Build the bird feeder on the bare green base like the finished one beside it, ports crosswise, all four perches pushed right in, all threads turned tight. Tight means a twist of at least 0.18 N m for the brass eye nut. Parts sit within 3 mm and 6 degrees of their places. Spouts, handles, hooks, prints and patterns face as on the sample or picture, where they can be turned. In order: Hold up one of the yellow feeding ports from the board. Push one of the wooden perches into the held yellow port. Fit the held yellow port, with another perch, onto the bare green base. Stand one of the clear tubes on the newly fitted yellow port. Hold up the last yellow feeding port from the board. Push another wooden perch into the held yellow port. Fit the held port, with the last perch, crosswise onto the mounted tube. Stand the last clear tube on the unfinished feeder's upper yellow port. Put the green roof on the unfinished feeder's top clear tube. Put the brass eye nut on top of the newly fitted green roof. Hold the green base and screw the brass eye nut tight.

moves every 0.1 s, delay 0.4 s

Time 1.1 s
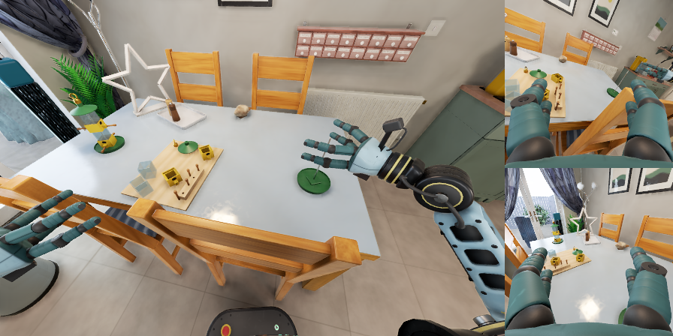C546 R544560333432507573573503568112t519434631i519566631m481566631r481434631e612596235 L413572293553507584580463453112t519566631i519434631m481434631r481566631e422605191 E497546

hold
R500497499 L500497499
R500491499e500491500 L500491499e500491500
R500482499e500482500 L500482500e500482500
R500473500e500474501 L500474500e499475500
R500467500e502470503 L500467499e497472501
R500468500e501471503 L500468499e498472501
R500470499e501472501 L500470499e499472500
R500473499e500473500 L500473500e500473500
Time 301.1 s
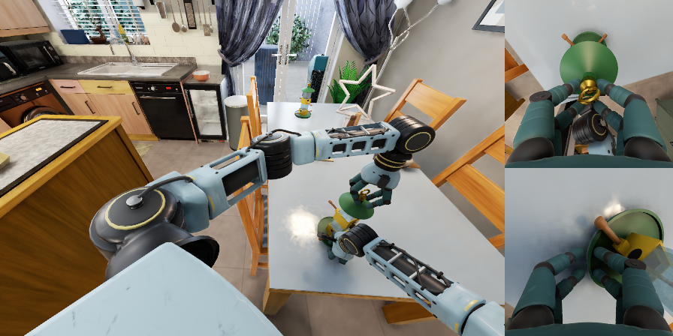C543 R580666313511596527537471588013t519486631i519515631m481514631r481486631e588575233 L585605326497600492591500459016t519516631i519484631m481494627r481508628e511561326 E549543

L494500507500560500500
L494500509500569500500
Rm500513504 L495500511500573500500e498492502
L498500512500575500500
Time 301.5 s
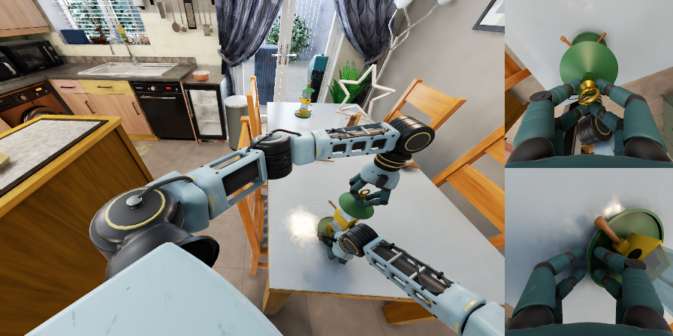C543 R580666313511596527537471588013t519486631i519515631m481514631r481486631e588575234 L584605326495600493582500443015t519515630i519484631m481495627r481506627e511561326 E549543

Ri500498500 L500500512500575500500
L502500512500575500500
Ri500499500 L504500511500575500500
L506500510500576500500
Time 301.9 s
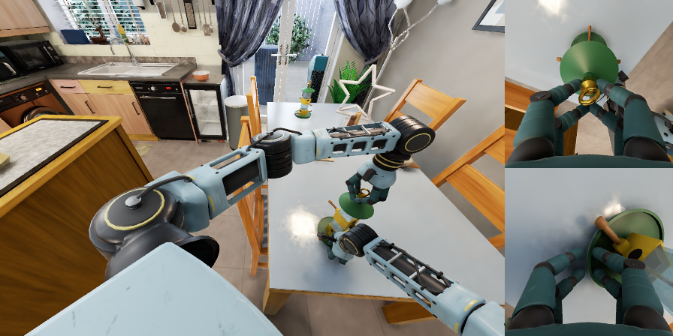C543 R580665313511596527537471588011t519486631i519512630m481514631r481486631e588575234 L583605329492600498521500402015t519516630i519484631m481495627r481506627e511559326 E549543

L508500509500576500500e498494501
Ri500499500 L509500507500575500500e498494501
Ri500500501 L510500505500575500500e499493501
L511500503500575500500
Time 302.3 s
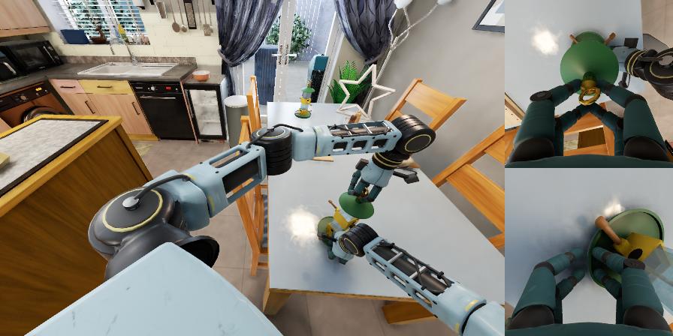C543 R580665313511596527537471588011t519486631i519513630m481515631r481486631e588575234 L583605333493600505440500420015t519516631i519485631m481495627r481506627e511557326 E549543

Ri500501500m500512503 L511500500500575500500
L510500498500575500500
Ri500501500 L509500496500576500500
L508500494500576500500
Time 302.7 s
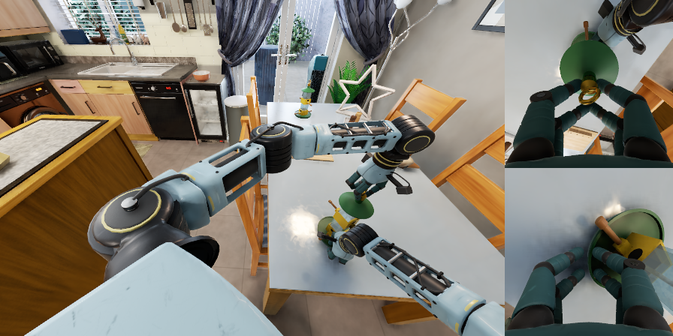C543 R580665313511596527537471588011t519486631i519513631m481515631r481486631e588575234 L587605335499600508400500492015t519516631i519484631m481495627r481506627e511555327 E549543

Ri500501501m500511503 L507500492499576500500e499498499
L505500491499575500500
L502500491499575500500
Ri500502501 L500500490500575500500t499484493i501526487m500513493r500487493
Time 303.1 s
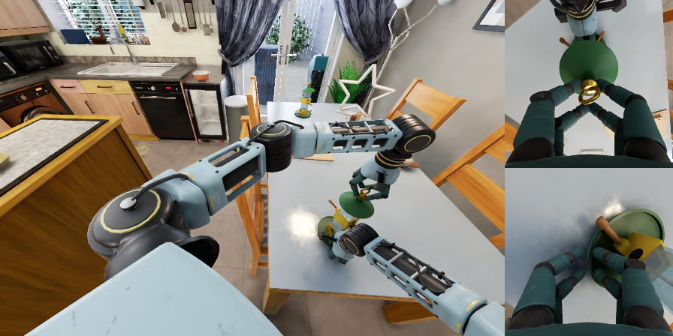C543 R580665313511596527537471588011t519486631i519513630m481515631r481486631e588575234 L590604333505600506428500569015t519516630i519484631m481495627r481506627e511556327 E549543

Rm500510503 L498500490500576499500
L496500491500576499500t499485494i501526488m500512494r500488494
L494500492499574500500e500498499
L494500494500565500500
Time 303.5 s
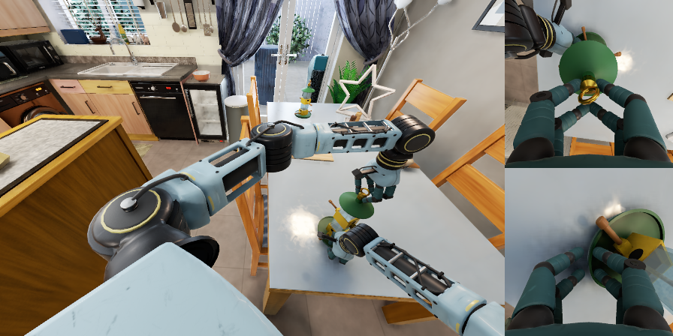C543 R580665313511596527537471588012t519486631i519513631m481515631r481486631e588575234 L591605330508600499504500600015t519515630i519484631m481495627r481506627e511556327 E549543

Ri500503501m500509503 L494499495500553500500
L496500497500534500500i500524488m500511494r500489494
Ri500503502
Lt500486494i500524489m500510495r500489495
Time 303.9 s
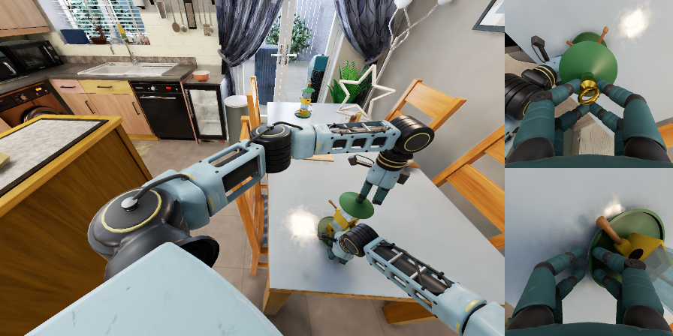C543 R580666313511596527537471588012t519486631i519513631m481515631r481486631e588575234 L590605327505600494577500564015t518515630i519484631m481495627r481507627e511556327 E549543

Li500523489r500490495
Ri500504502m500508503 L500499500500501500500t500486495
hold
hold
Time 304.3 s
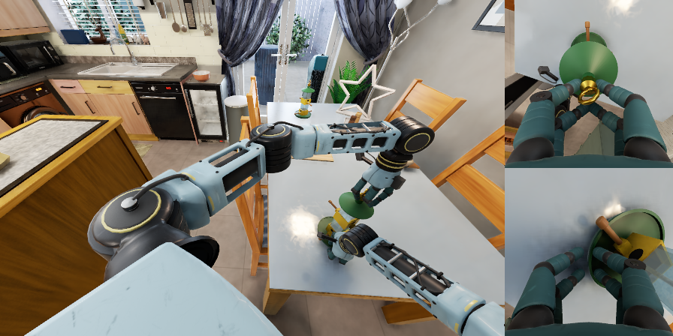C543 R580666313511596527537471588011t519486631i519513631m481515631r481486631e588576233 L588605326502600492595500531015t518515631i519484631m481495627r481507627e511556327 E549543

hold
Ri500505502 Lt500493498i500512496m500505498r500495498
Lt500500499i500501500m500499500r500499500
Lt500502500i500498500m500498500r500502500
Rm500507502 Lt500504500i500496500m500496500r500504500
Ri500506502 Lt500506500i500494499m500490501r500509501
L500501500m500488502r500511502
Lt500503500i500497500m500489503r500510503
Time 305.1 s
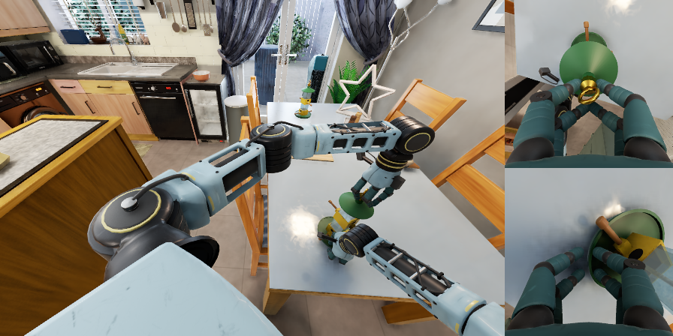C543 R580666313511596527537471588012t519486631i519513631m481515631r481486631e588576233 L588605326502600492595500530018t518517631i519482632m481494628r481507628e511556327 E549543

Rm500506502 Lm500492502r500507502
Ri500506502 L501500501500493500500m500495502r500505502
L502500502500480500500i500501500r500503501
Rm500505502 L504500503500463500500m500498501
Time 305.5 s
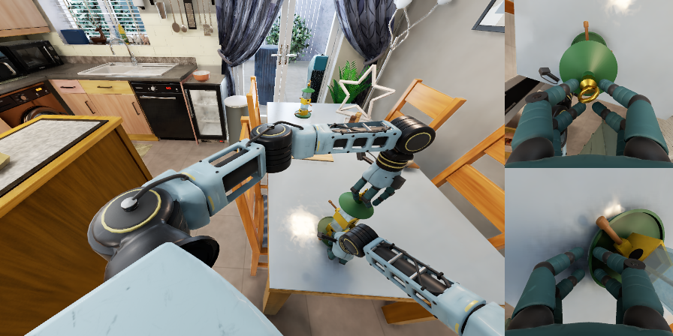C543 R580666313511596527537471588012t519486631i519514631m481515631r481486631e588576233 L588605326502600492595500530029t518523631i519477631m481484629r481516629e511556327 E549543

L506501505500446500500
Ri500507502 L507501507500435500500e501499499
L506501509500428500500e501498499
L504500511500426500500e500497500
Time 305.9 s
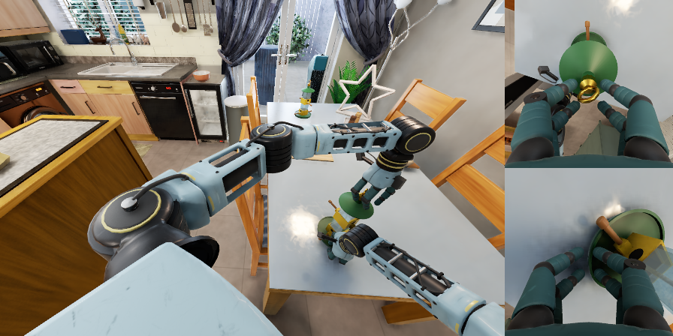C543 R580666313511596527537471588012t519486631i519514631m481515631r481486631e588576233 L589605326503600493591500541030t518523631i519477631m481478631r481522631e511556327 E549543

Rm500504502 L502500511500425499500e500498501
L500500511500424499500
L498500511500424500500
L495500510500424500500
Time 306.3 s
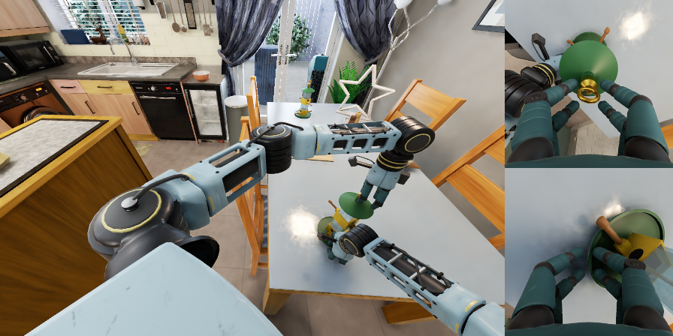C543 R580666313511596527537471588013t519486631i519515631m481515631r481486631e588576234 L591605328507600497542500591030t518523631i519477631m481478631r481522631e511556327 E549543

Rm500504502 L493500509500424500500
Ri500503501 L492500507500425500500e501499499
Ri500501501 L490500505500425500500e502500499
L490500503500424500500e500498499
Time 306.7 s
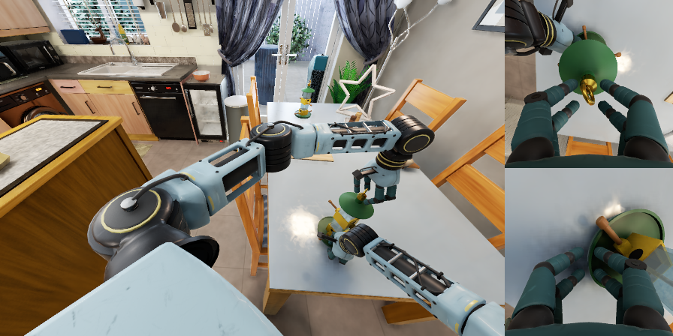C543 R580666313511596527537471588014t519486631i519516632m481515631r481486631e588576233 L591605332507600503459500591030t518523631i519477631m481478631r481522631e511556327 E549543

Ri500499500 L489500501500424500500
L489500499500424500500
Ri500498500 L490500497500425500500
L491501494500425500500
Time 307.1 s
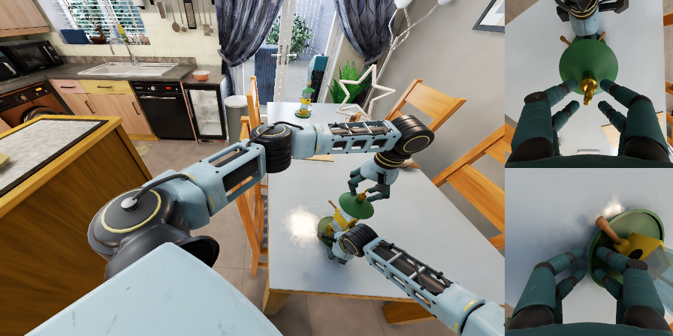C543 R580666313511596527537471588016t519486631i519518632m481515631r481486631e588576233 L588605334502600507405500530030t518523631i519477631m481478631r481522631e511556327 E549543

Ri500497499 L492501493500424500500
L493500491500424500500e501504499
Ri500496499 L495500490500424501500e501503498
Ri500496499 L498500489500424501500e502503497
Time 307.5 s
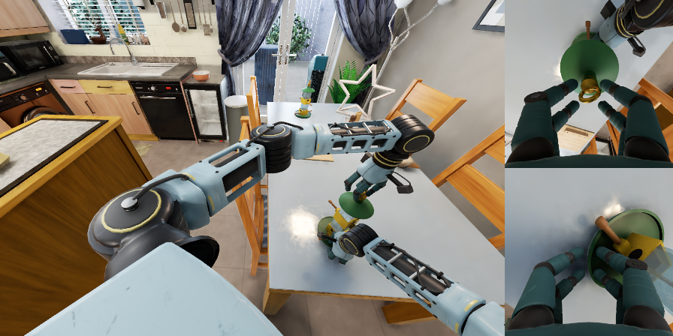C543 R580666313511596527537471588016t519486631i519518632m481514631r481486631e588575233 L585605334496600506415500448030t518523631i519477631m481478631r481522631e511557326 E549543

Ri500495499 L500501489500424501500e501503498
L503500489500425500500e502505498
Ri500494498m500505503 L504500490500425500500e501505499
L505500492500430500500
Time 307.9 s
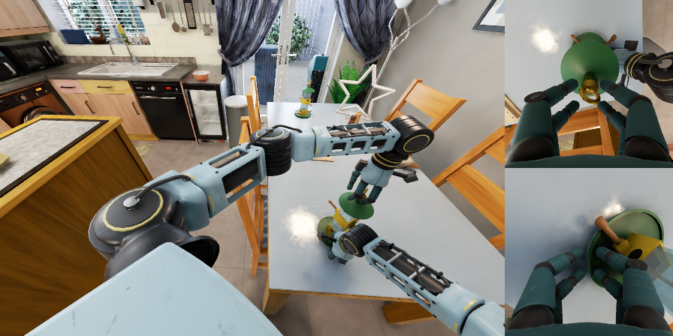C543 R580666313511596527537471588015t519486631i519517632m481514631r481486631e588576233 L583605331492600501483499401030t518523631i519477631m481478631r481522631e511559326 E549543

Ri500493498 L506500494500440500500
L505500496500456500500
L503500498500475500500
hold
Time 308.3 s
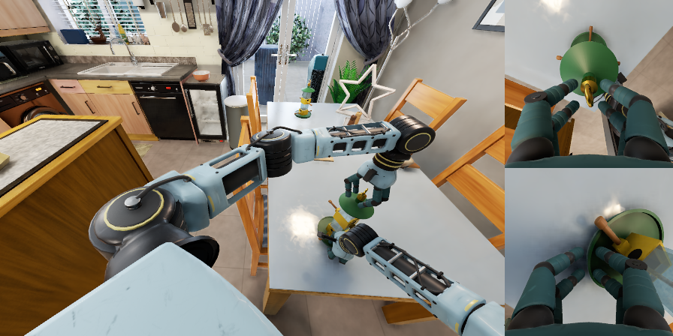C543 R580666313511596527537471588014t519486631i519516632m481514631r481486631e588575233 L584605327494600494563500422030t518523631i519477631m481478631r481522631e511560326 E549543

hold
Ri500497499
hold
Rm500506502 Lt500495500i500505500m500506500r500495500
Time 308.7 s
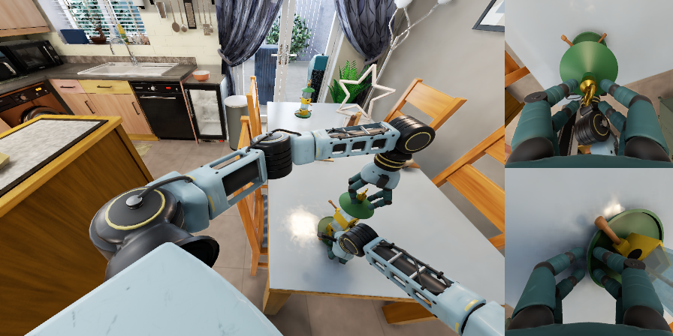C543 R580665313511596527537471588011t519486631i519513631m481514631r481486631e588575233 L585605326497600492592500460030t518523631i519477631m481478631r481522631e511561325 E549543

Ri500498499
Lt500495500i500505500r500495500
Lt500495500i500505500m500505500r500495500
Ri500498500m500506503 Lt500497499i500506498m500506498r500495498
Lt500491496i500515494m500515494r500486494
